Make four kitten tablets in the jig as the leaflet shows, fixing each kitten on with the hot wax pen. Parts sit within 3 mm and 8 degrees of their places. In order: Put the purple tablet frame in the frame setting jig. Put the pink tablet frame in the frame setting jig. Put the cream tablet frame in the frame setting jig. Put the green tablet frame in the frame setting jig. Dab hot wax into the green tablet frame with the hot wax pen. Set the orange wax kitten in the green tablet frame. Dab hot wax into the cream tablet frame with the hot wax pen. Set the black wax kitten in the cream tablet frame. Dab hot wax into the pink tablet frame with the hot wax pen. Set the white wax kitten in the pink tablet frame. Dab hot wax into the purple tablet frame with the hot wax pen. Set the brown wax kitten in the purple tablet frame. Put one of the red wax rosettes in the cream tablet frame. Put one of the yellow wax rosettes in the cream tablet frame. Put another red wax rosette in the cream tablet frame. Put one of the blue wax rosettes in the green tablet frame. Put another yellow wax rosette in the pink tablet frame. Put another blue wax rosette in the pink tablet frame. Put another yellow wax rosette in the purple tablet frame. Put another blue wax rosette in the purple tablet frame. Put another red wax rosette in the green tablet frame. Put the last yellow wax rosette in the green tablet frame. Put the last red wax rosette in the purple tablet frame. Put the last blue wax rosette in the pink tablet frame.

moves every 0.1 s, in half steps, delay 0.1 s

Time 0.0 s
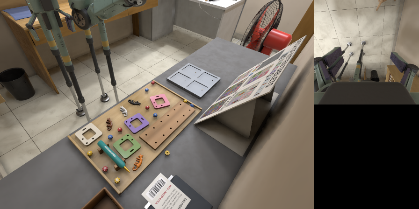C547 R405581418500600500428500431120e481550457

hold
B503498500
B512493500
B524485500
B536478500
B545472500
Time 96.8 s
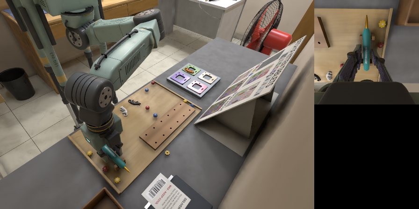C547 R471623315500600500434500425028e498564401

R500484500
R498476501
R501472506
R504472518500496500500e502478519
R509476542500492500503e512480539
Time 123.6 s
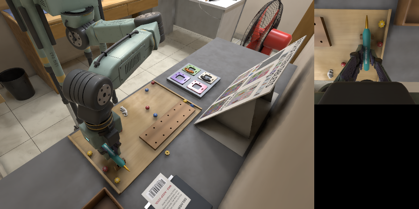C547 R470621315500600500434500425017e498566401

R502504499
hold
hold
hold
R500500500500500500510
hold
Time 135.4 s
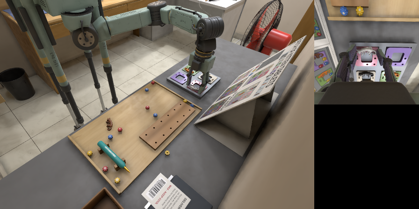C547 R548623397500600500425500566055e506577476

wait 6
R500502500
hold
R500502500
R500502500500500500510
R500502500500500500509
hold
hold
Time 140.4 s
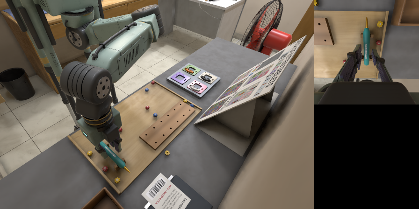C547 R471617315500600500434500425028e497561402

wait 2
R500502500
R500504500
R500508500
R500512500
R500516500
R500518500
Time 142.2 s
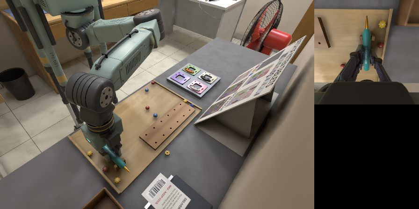C547 R471622315500600500434500425018e498564401

hold
hold
hold
R500496500
R500492500e496488502
R500484500
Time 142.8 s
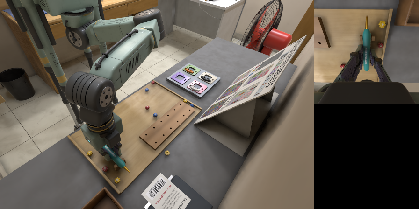C547 R471622315500600500434500425018e498564401

R501478502
R504476509502502499500
R510476517503508496500
R523478538506516495500
R535478559510524493500
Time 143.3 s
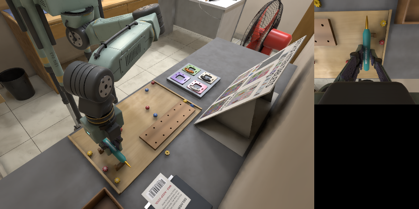C547 R472616318502600501430502428018e497560403

R547478575514530491500e514476553
R551478584515536490500e514476558
R554480590518538491500e514480562
R555480591521538492500e513486560
R557480592523538492500e510484562
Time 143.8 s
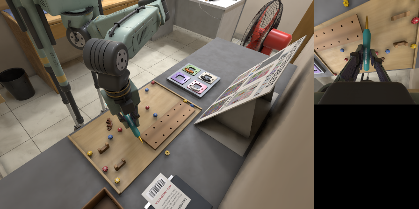C547 R485611339512599512413516454018e501555417

R556482591522536494500e507486561
R557486592524536495500e506488564
R555488593524538495500e507492565
R554490590525536497500e504492564
R555492593525536497500e500494566
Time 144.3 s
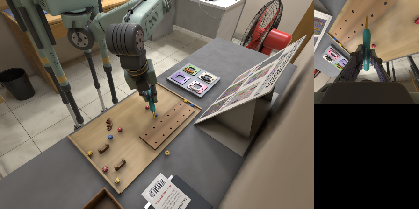C547 R500607364523594525404526490018e504552435

R557494592526536499500e497496568
R557494592527536501500e495498569
R555496593529534500500e494498567
R555500591529532500500e492498566
R556504591529532501500e487498566
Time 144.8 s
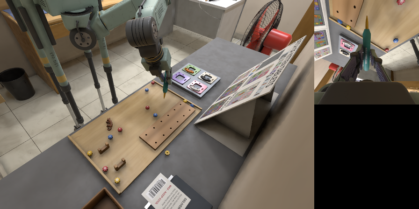C547 R515606389534586538407525528018e503551454

R555504589529532504500e484498565
R555504591530530503500e480496565
R555506593530530503500e477496564
R551508584529528504500e477496555
R544506574527524505500e484508550
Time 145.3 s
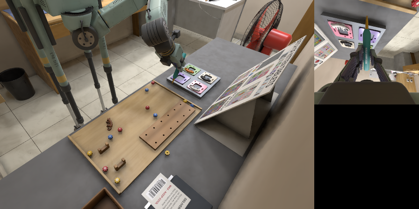C547 R530607413543576548419510557018e498551471

R532504553520516504500e490512536
R520504533512510503500
R509500514
R502500504502502499500
hold
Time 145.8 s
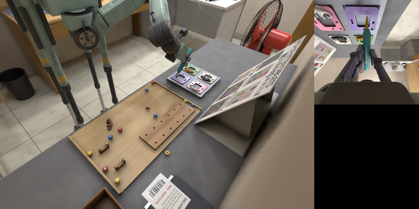C547 R536608423547571553425500567018e496552480

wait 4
R500502500
R501504497
R501508497
R500510500
R500510500
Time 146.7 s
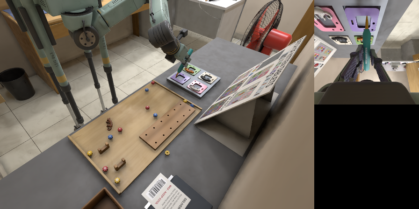C547 R536609423547571553426500567018e496553479

R500510500
R499508498
R500504500
R502502499
R504500498
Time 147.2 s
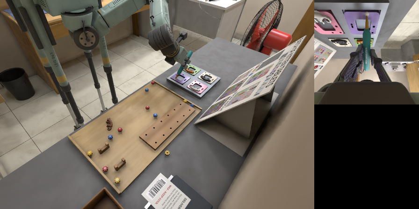C547 R536611423547571553426500567018e497554479

R505500496
R506500493
R506500493
R508500494
R508500494
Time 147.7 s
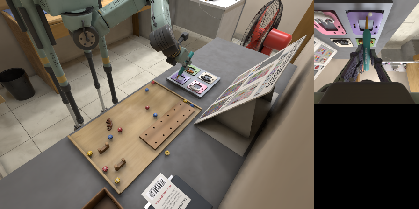C547 R538611422547571553426500567018e497554478

R508500494
R507500492
R506500493
R505500496
R504500498
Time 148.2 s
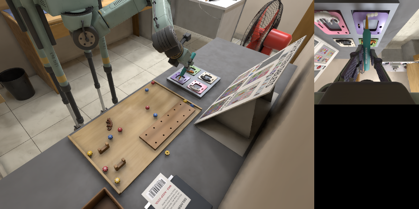C547 R540611420547571553426500567018e498555476

R502498499
R502494499
R500490500
R500488500
R500490500
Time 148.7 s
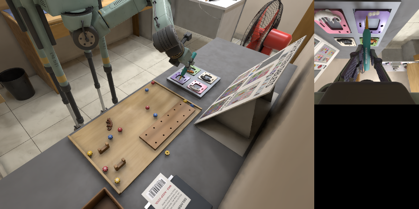C547 R540610419547571553426500567018e498554476

R500494500
hold
R500498500
hold
hold
R494498492497498499500
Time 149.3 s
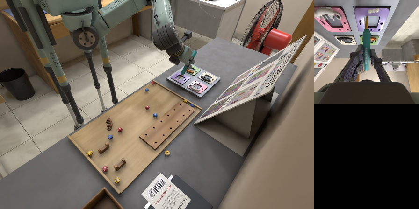C547 R540609419547571553426500567018e498554476

R485496478492494497500
R470494456483486497500e511500472
R457492434476478496500e518502458
R445492418471472496500e522506443
R439494409469470495500e518502436
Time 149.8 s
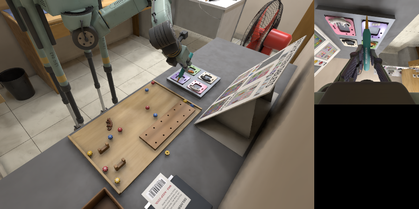C547 R534607411544575549420509559018e500554471

R438496408470468497500e506478433
R437496406470466497500e502474430
R437498404470464497500e505488431
R438500403471464499500e508502434
R439502405471464500500e508506432
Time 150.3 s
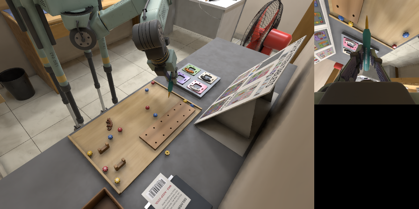C547 R518606386534586538407525527018e503551453

R437506406471464500500e504506434
R437510404472462502500e501508433
R437510404473462504500e505522431
R437512406473462504500
R437516406476460505500
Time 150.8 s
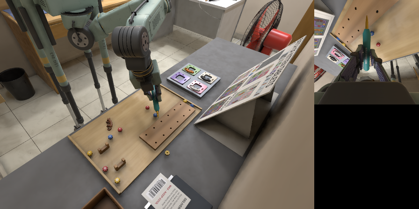C547 R501608361522594526404526488018e504553434

R440518407478462506500
R439520405478460506500e489514434
R438522408477460507500e487512440
R438522408477460508500e485516441
R442524410480462509500e483520442
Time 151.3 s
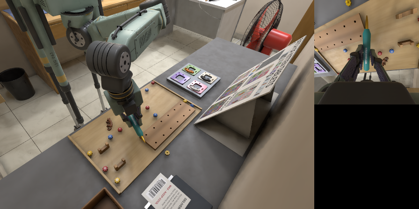C547 R484613335510599512415515450018e502558415

R447524417483464510500e483520446
R458524436486472509500
R472524456492482506500
R486524476495490503500
R496520491
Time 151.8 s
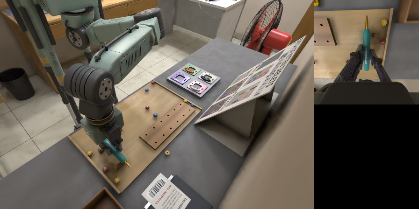C547 R471619316500600501432501427018e498563402

R500514500
R500508500498500501500
R502504499
hold
R501500502
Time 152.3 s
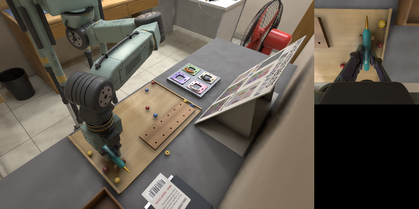C547 R471622315500600500434500425018e498566401

hold
R500500500500500500510
hold
hold
hold
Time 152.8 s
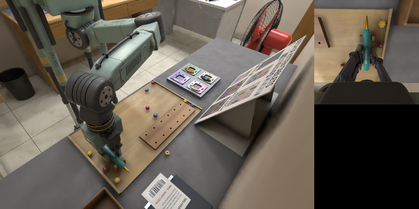C547 R471622315500600500434500425024e498566401

hold
R500496500
R500490500
R500482500
R501476502
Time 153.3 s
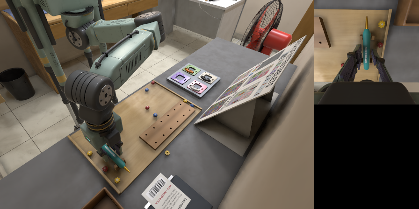C547 R471621315500600500434500425028e498565401

R498474505500494500500e495480504
R495476513500486500537
R491484533500470500500
R486490551500454500500
R482496564500442500500e521498548
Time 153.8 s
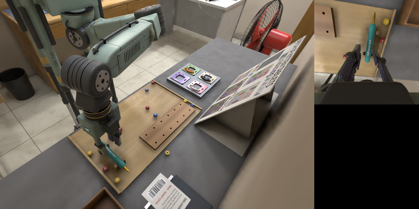C547 R469616320500600499446500416036e498561405

R481502571503436501500e522502551
R481508576503432501500e520498557
R480510574501432502500e523512553
R480518569501436502500e521516550
R483524561501442502500e513502547
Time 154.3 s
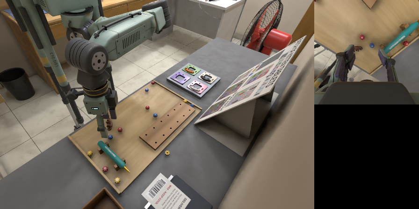C547 R464617339500600499503499400065e504561419

R487522546502458499500
R491514528503474501500
R497508512501488502500
hold
hold
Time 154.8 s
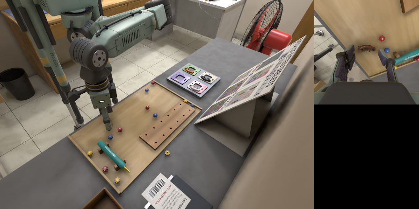C547 R462621348500600500531500405065e506560427

R500498500
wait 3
R500502500
R500504500
R500508500
R500510500
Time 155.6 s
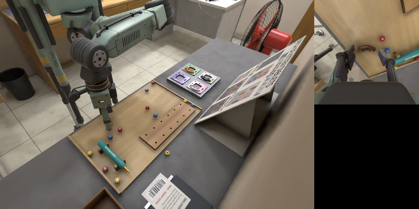C547 R462621348500600500531500405065e506561427

R500514500
R500516500
R500516500
R498514501
R498510501
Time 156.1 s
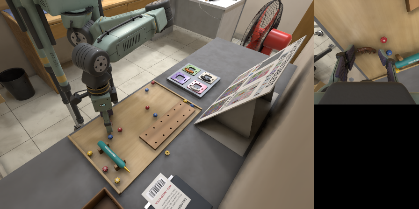C547 R462625348500600500531500405065e507562427

R500508500
hold
hold
R500500500500500500485
hold
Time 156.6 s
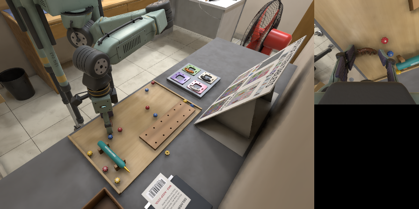C547 R462627348500600500531500405065e507563426

hold
hold
hold
hold
R500500500500500500492
hold
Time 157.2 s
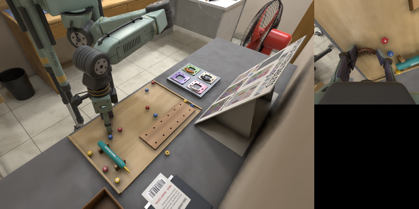C547 R462627348500600500531500405055e507563426

hold
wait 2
R500498500
R500496500
R500492500
R501490502
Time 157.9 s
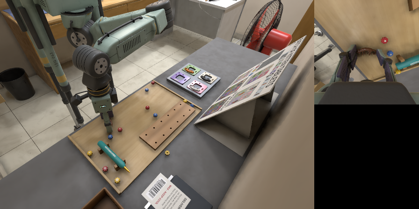C547 R462626348500600500531500405055e507563427

R505486506500506500500
R512484512500514500500
R528482527500530500500
R543480539502546499500e510508553
R555480551502558499500e512516567
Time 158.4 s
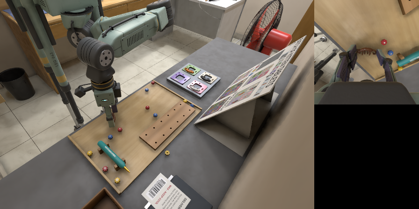C547 R466622352500600499514499401055e508563431

R561482558500564500500e512526576
R564486560500568500500e510532577
R561488559502570499500e505530571
R561488559502570499500e500526569
R563490559502568499500e490504573
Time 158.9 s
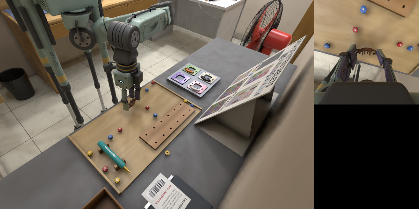C547 R482618367500600499455499411055e510570451

R563490559502568499500e486496573
R562494561502570499500e480488574
R562496561500570500500e479494572
R564498560500570500500e476492567
R563500559501570497500e479504559
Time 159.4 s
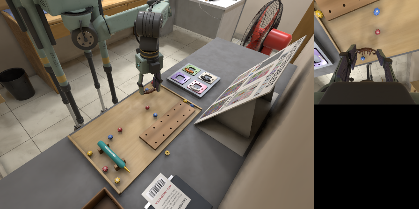C547 R499615384499600499410499456055e506571471

R561504559501570497500e476500556
R564506560502570499500e477504553
R564508560500570500500e478512548
R563510559500570500500e475500545
R562512561499570498500e474500543
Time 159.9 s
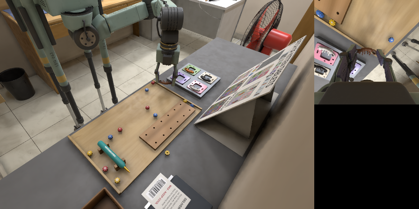C547 R516617400499600500402499519055e500572486

R558510557501566497500e483516535
R554512552501560497500e490526525
R540510538502544499500e493518517
R526506523500528500500e492498511
R511502510500514500500e494488505
